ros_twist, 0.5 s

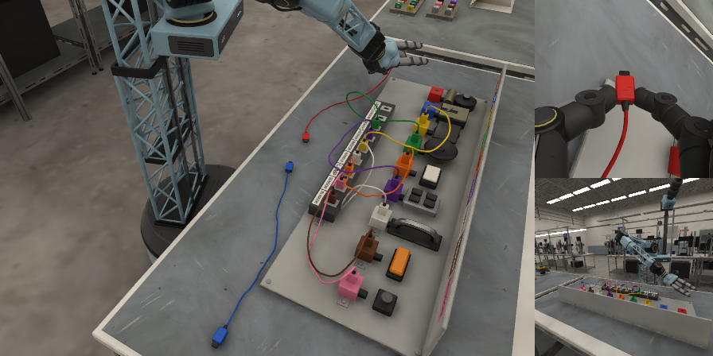R 717 155 81, 40 69 -60, 85 -4 53, 12, tips 0 -18 174, 30 105 172, 0 18 177, -30 108 170. Base. Camera 528 -1200 773, -13 71 -69, 98 18 0

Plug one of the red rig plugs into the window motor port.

twist: {linear: {x: 0.033, y: -0.011, z: 0.046}, angular: {x: -0.76, y: -0.16, z: -0.04}}
gripper: {position: 0.000}
thumb: {thumb_x: 0.000, thumb_y: 0.000, thumb_z: 0.000}
index: {index_x: 0.000, index_y: 0.000, index_z: 0.000}
middle: {middle_x: 0.000, middle_y: -0.002, middle_z: -0.001}
ring: {ring_x: 0.000, ring_y: -0.002, ring_z: 0.002}
cmd_vel: {linear: {x: 0.000, y: 0.000}, angular: {z: 0.000}}
